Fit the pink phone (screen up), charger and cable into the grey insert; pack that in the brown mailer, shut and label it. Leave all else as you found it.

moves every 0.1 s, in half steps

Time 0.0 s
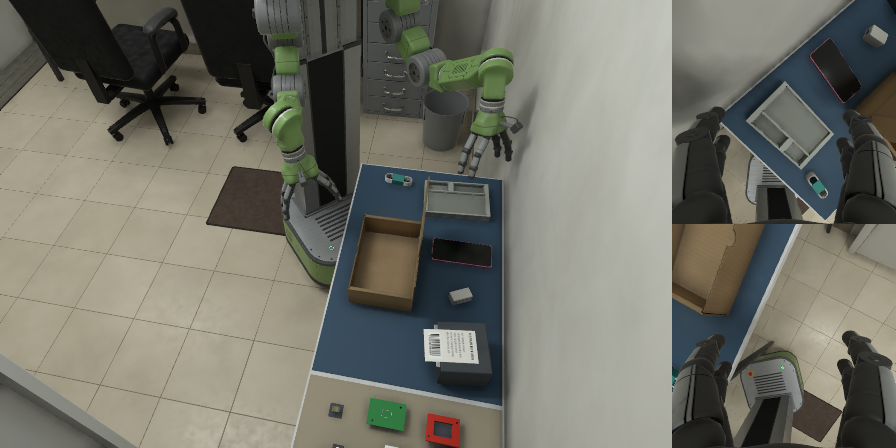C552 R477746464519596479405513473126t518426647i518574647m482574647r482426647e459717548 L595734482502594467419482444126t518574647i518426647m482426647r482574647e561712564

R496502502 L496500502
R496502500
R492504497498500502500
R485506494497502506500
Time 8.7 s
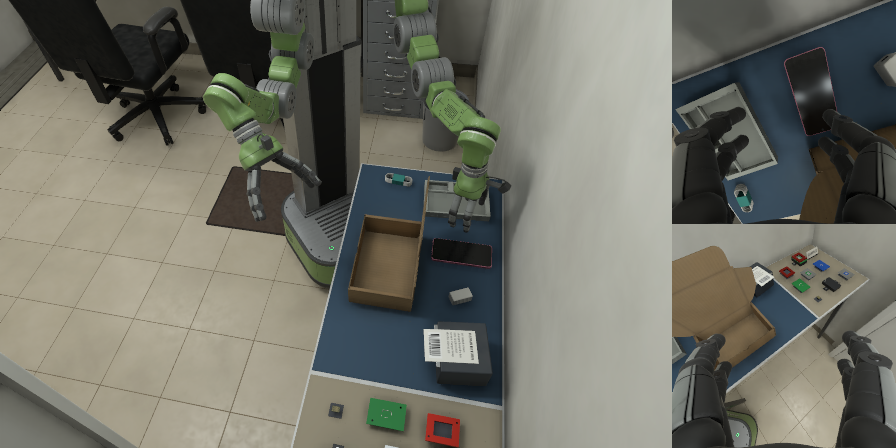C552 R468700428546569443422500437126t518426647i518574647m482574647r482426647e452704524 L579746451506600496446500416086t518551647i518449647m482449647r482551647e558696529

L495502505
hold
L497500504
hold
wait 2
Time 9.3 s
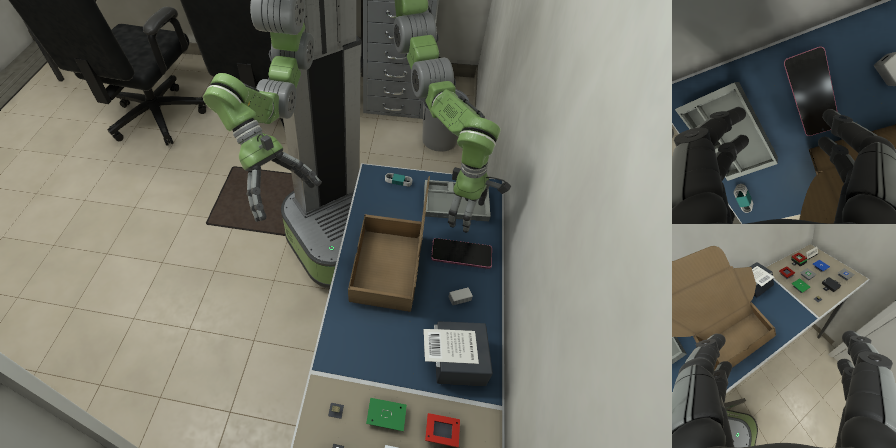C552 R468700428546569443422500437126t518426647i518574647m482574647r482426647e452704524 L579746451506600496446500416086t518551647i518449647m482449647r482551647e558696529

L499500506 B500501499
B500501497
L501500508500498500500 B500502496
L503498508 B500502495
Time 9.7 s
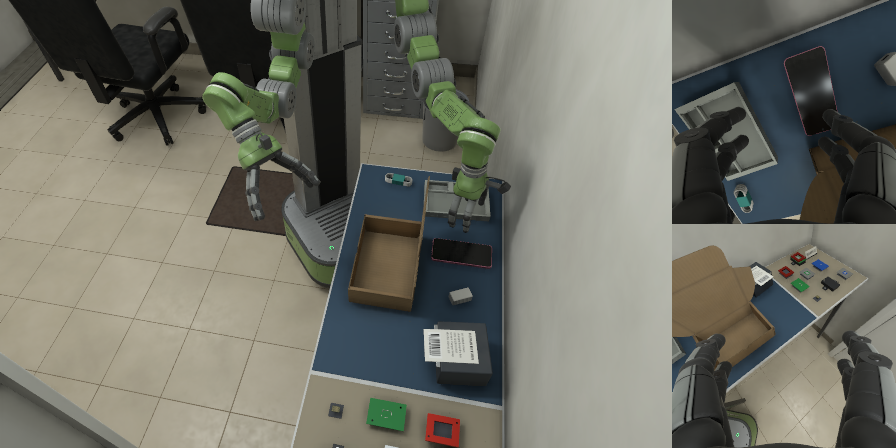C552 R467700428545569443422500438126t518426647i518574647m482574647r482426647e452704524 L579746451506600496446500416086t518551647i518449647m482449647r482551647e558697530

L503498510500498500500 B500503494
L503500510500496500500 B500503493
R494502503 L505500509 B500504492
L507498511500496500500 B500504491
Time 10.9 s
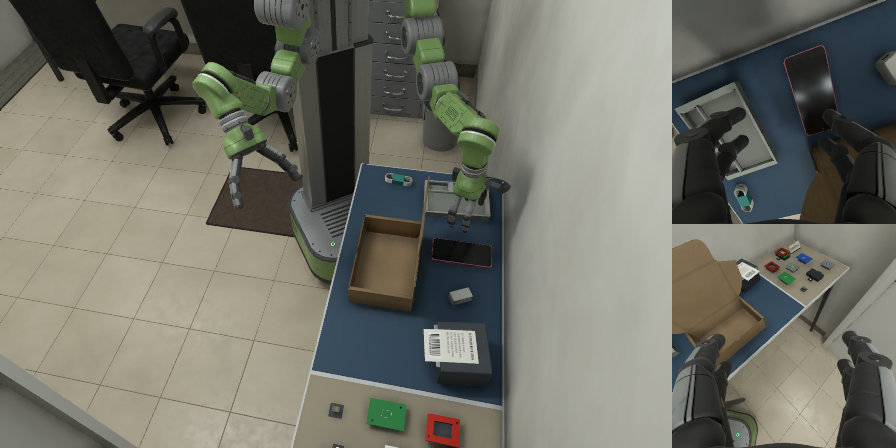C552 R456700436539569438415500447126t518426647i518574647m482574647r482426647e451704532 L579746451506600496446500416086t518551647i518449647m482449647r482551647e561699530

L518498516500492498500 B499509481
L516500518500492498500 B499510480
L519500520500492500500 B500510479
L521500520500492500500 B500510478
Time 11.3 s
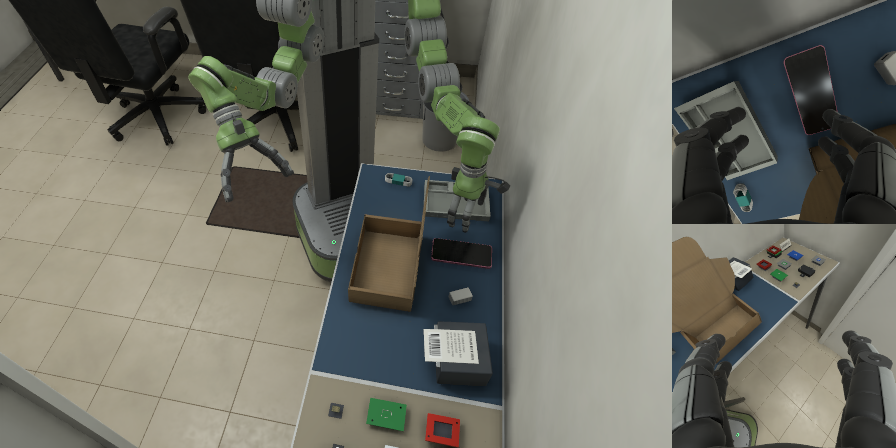C552 R450700441535568436412500452126t518426647i518574647m482574647r482426647e452704537 L579746451506600496446499416086t518551647i518449647m482449647r482551647e563700530

L520500518502492500500 B500510478
L521500520502492500500 B500510478
L523500521500490498500 B500511477
L523500521500490498500 B499511476
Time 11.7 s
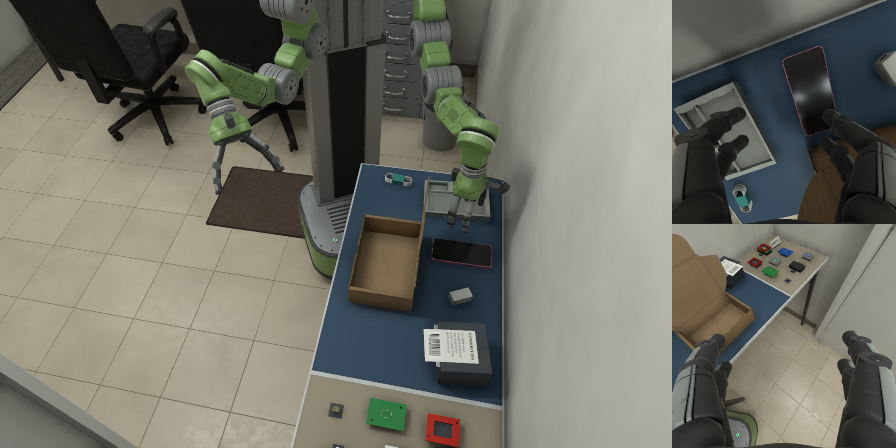C552 R444700446530569434409500458126t518426647i518574647m482574647r482426647e452704542 L579746451506600496446500416086t518551647i518449647m482449647r482551647e565702530

L523500523500490500500 B499511475
L525498523500490500500 B500511475
L523500523500490500500 B500512475
L525500521502490500500 B500512475
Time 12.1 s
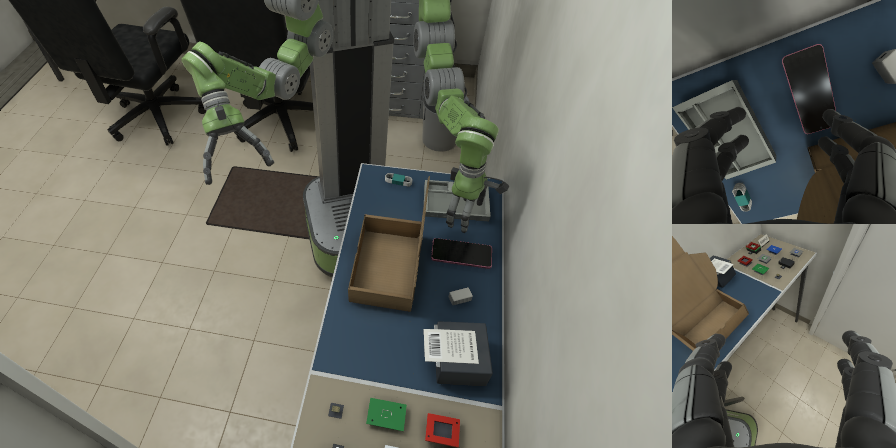C552 R438700452525569432406500465126t518426647i518574647m482574647r482426647e453704547 L578746451506600496446500416086t518551647i518449647m482449647r482551647e567703530

L525500521502490500500 B500512475
L525500521500490498500 B500512475
L525500523500490498500 B499512475
L525498523500490500500 B499512474
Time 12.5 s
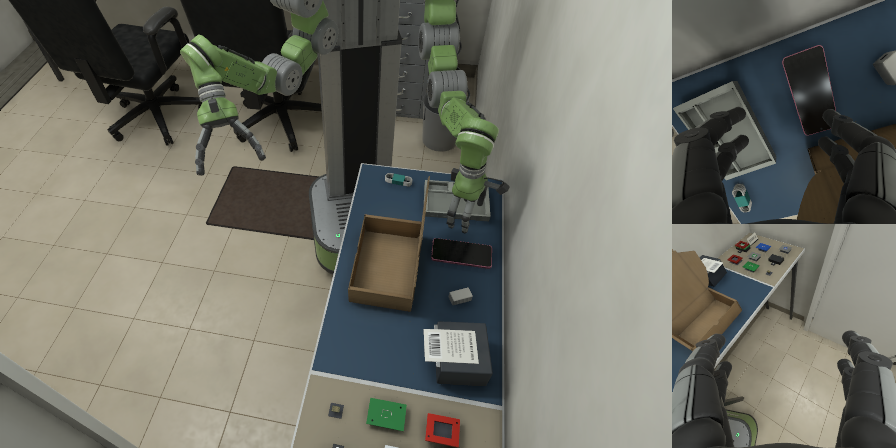C552 R432700459520569430404500472126t518426647i518574647m482574647r482426647e454704553 L578747451506600496446500416086t518551647i518449647m482449647r482551647e569705530

L523498523500492500500 B500512474
L525500523500492500500 B500512475
L525502521502490500500 B500511475
L525500521502490500500 B500511475
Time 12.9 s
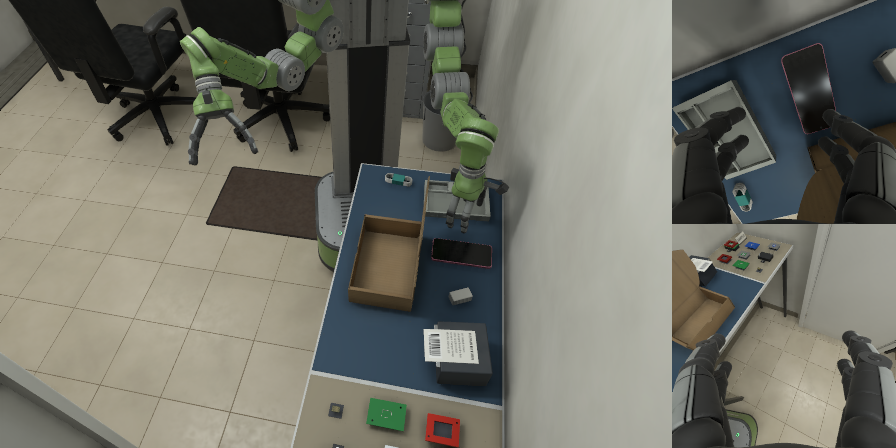C552 R427700467515569429402500479126t518426647i518574647m482574647r482426647e456704558 L578747450506600496446500416086t518551647i518449647m482449647r482551647e572706529

L523498521500490498500 B500511475
L525500521500490498500 B499511476
L526502519500490500500 B499510477
L530502515500490500500 B499510478
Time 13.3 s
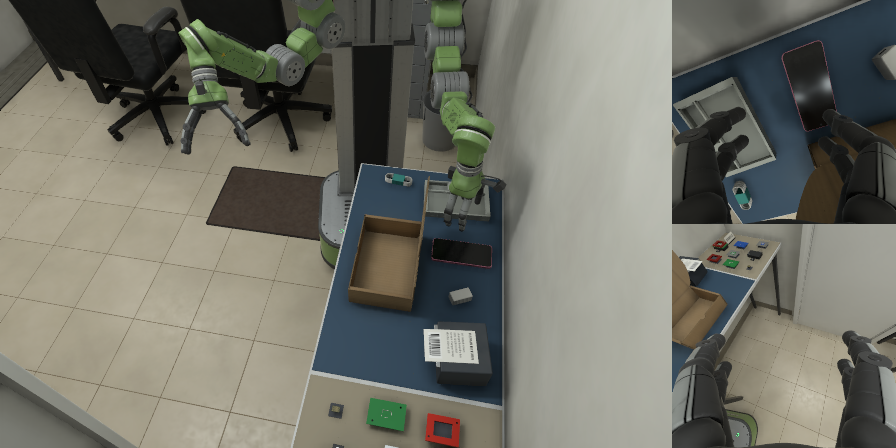C552 R421700475510568428401500487126t518426647i518574647m482574647r482426647e458704563 L577746452506600495446499416086t518551647i518449647m482449647r482551647e574707528

R507500493500500500500 L529504511502492500500 B500510478
L527504509502492500500 B500510478
L524502511500492500500 B500511478
L522500515500492500500 B500510479
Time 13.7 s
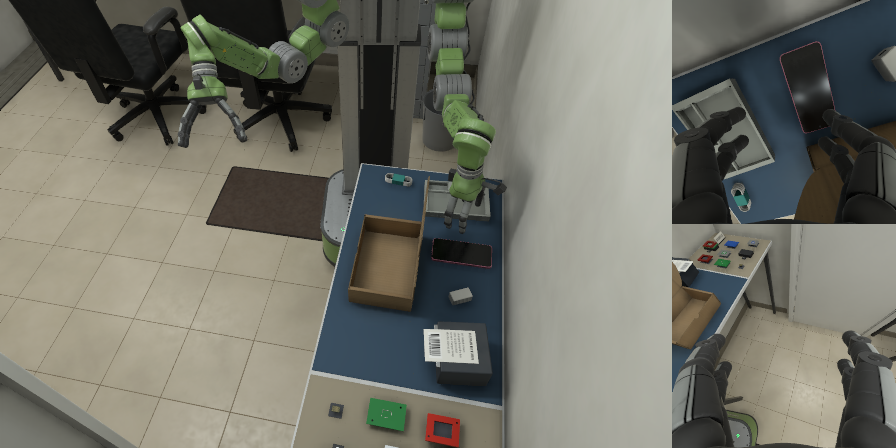C552 R418700481505568427400500493126t518426647i518574647m482574647r482426647e460704567 L577747450506600496445500416086t518551647i518449647m482449647r482551647e576708526

L522498517500492500500 B500510480
L520498516500492500500 B500509481
L518498516500494500500 B499509482
L520500514500494500500 B499508483
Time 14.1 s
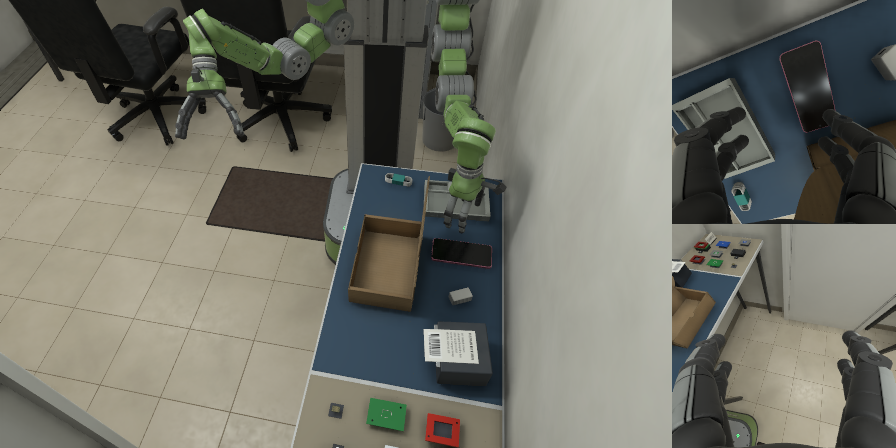C552 R416700487501568427400500498126t518426647i518574647m482574647r482426647e463704570 L577746451506600496445500416086t518551647i518449647m482449647r482551647e577709526

L518500512500494500500 B500507484
L516498512500494500500 B500507485
L515498510500494500500 B500506486
L515500510 B500506487
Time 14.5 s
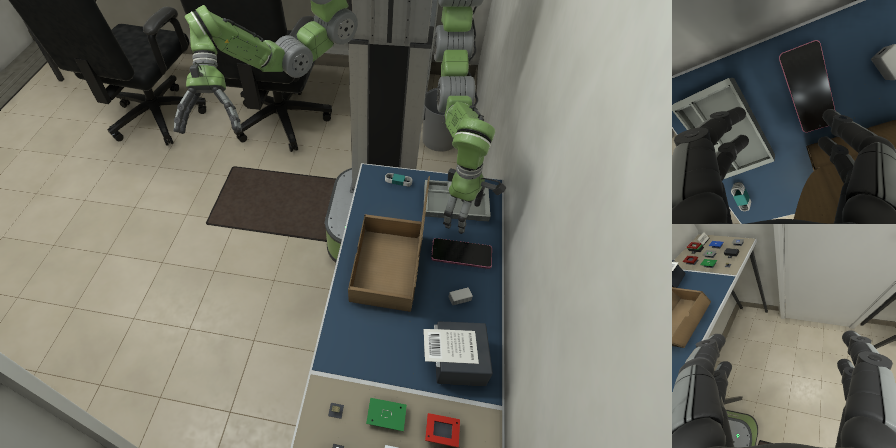C552 R414700492498568427400500503126t518426647i518574647m482574647r482426647e464704573 L576747450506600496445500416086t518551647i518449647m482449647r482551647e578709526

L513498510500496500500 B500505489
L511498509500496500500 B500505490
L511500509500496500500 B500504491
L509500507500496500500 B500504492
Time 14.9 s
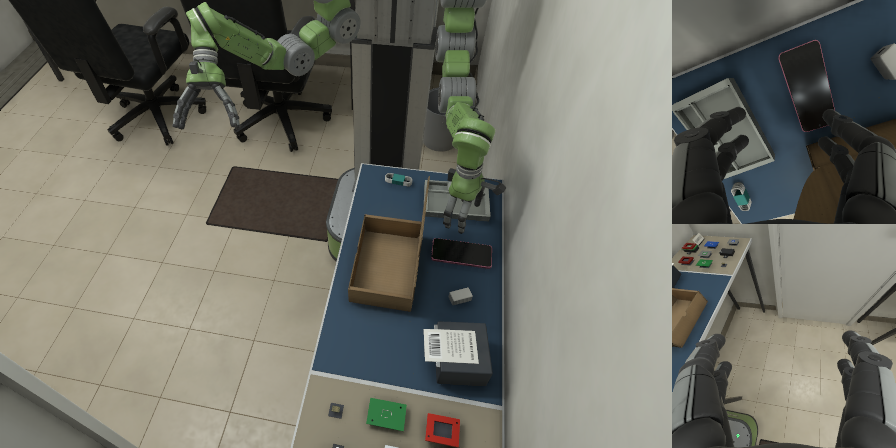C552 R413700495496568427400500506126t518426647i518574647m482574647r482426647e466704575 L576747450506600496445500417086t518551647i518449647m482449647r482551647e579710525

L509498507 B500503493
L507498505500498500500 B500503494
L505498505 B500502495
L504498503500498500500
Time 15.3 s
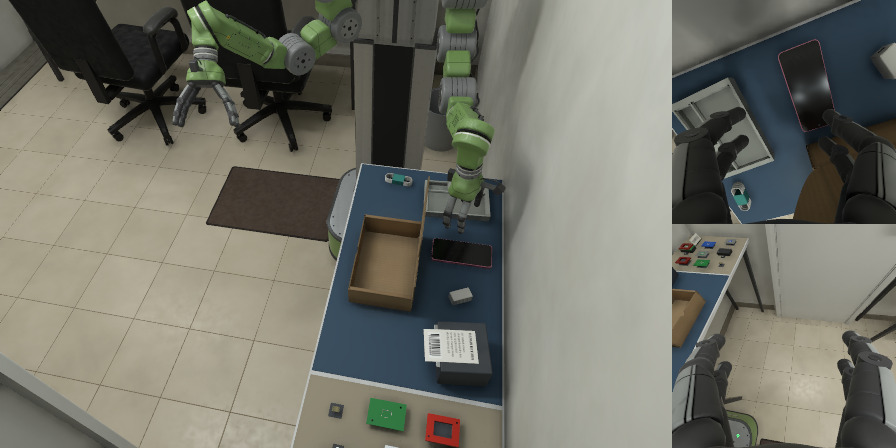C552 R412700497495568427400500507126t518426647i518574647m482574647r482426647e466704576 L576746450506600496445500417086t518551647i518449647m482449647r482551647e580710525

B500501498
hold
hold
hold
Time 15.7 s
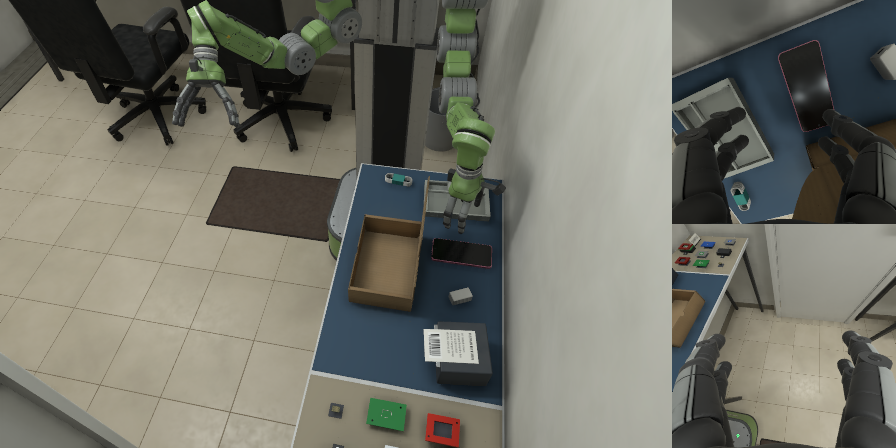C552 R412700498494568427400500508126t518426647i518574647m482574647r482426647e467704576 L576746450506600496445500416086t518551647i518449647m482449647r482551647e580710525

L501506492500492502500
L502516480500484504500
L502528466502476504500
L503534457503470506500
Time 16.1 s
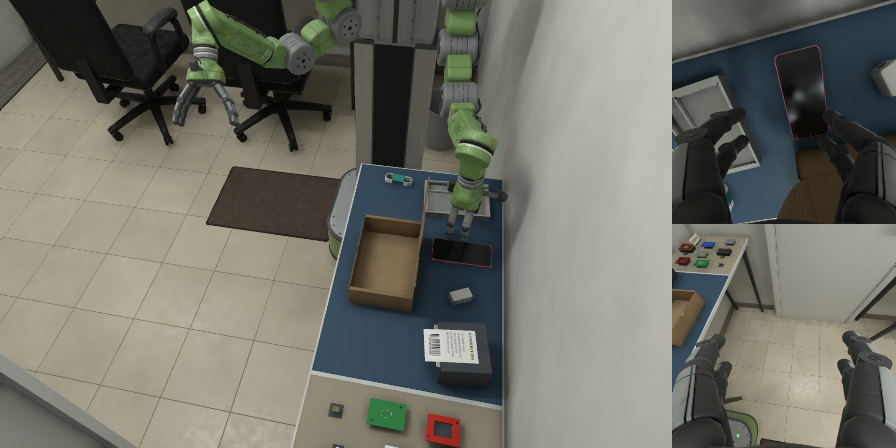C552 R412700498494568427400500508126t518426647i518574647m482574647r482426647e467704576 L576751445504600498457500410086t518551647i518449647m482449647r482551647e580711520

L503536455501468506500
L503534459501470506500
L502526469500476504500
L502516480498482504500
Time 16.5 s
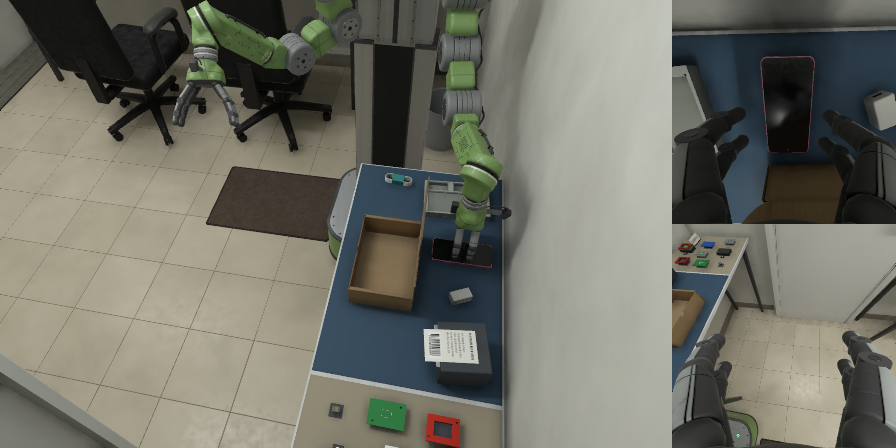C552 R412700497494568427400500508126t518426647i518574647m482574647r482426647e467704576 L576758436501600501475501403086t518551647i518449647m482449647r482551647e580711512

L501508490
hold
L500498502500500500500
hold
hold
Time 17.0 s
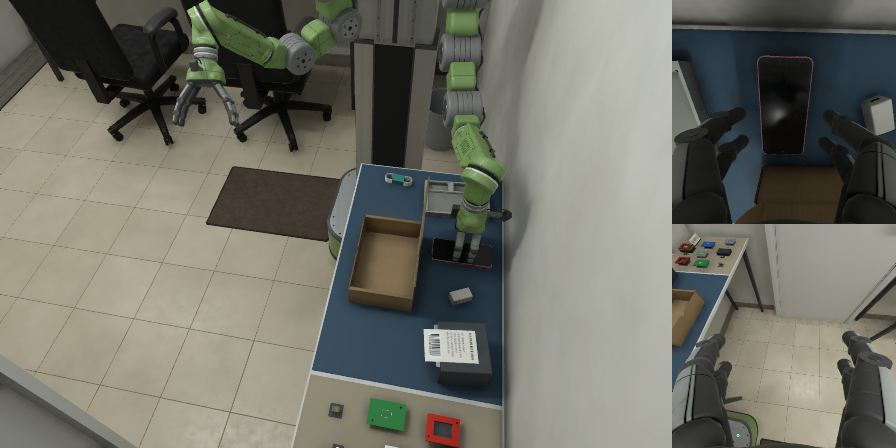C552 R412700498494568427400500508126t518426647i518574647m482574647r482426647e467704576 L576758436500600500478500402086t518551647i518449647m482449647r482551647e581711511

hold
hold
L502498502
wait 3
L502514502
L502532502
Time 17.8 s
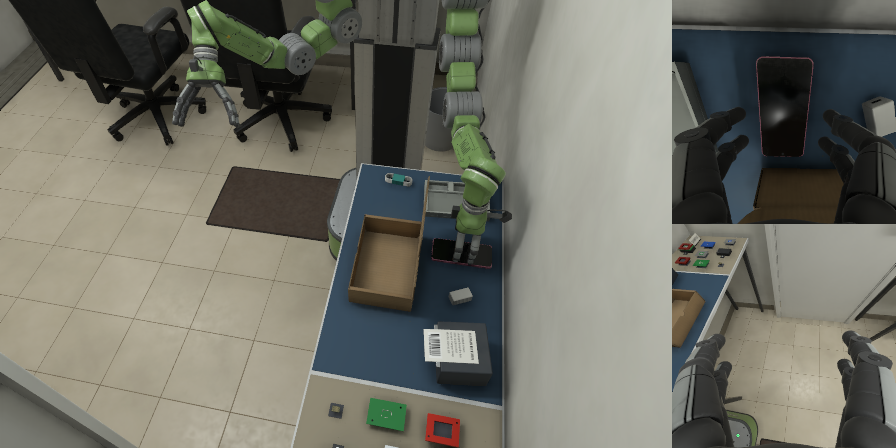C552 R412700498494568427400500508126t518426647i518574647m482574647r482426647e467704576 L577761435500600500478500402086t518551647i518449647m482449647r482551647e581711511

L502542502
L502540502
L502532502
L500520502
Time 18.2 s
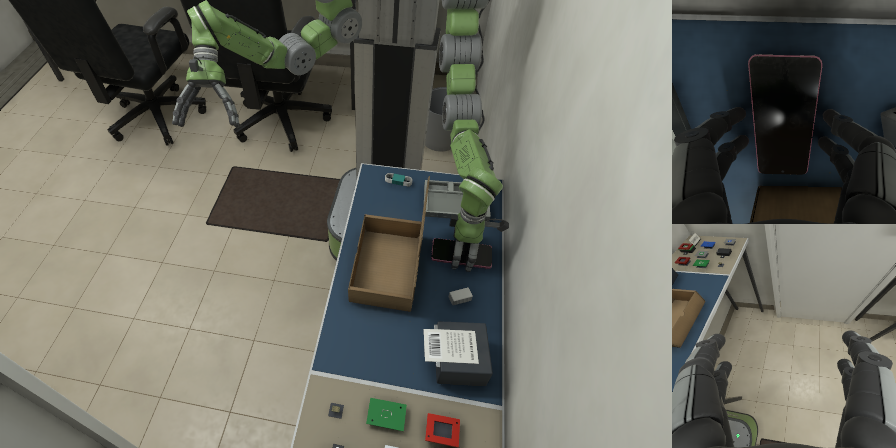C552 R412700498494568427400500508126t518426647i518574647m482574647r482426647e467704576 L577768435500600500478500402086t518551647i518449647m482449647r482551647e581714512

L500508502
L500504502
hold
hold
L500506502t500495500i500502500m500502500r500498500
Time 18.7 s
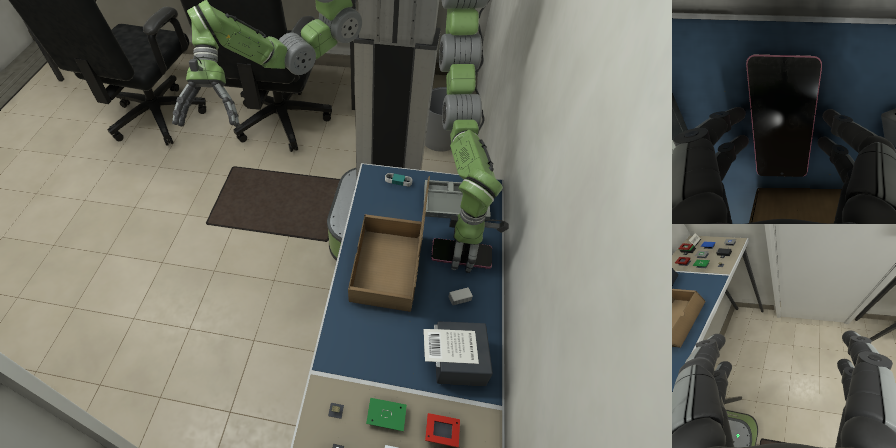C552 R412700498494568427400500508126t518426647i518574647m482574647r482426647e467704576 L577769435500600500478500402087t518551647i518448647m482448647r482550647e581714512

L500510504t500490500i500508500m500508500r500492500
L500510504t500487500i500512500m500512500r500488500
Lt500491500
Lt500505500i500512500m500512500r500488500
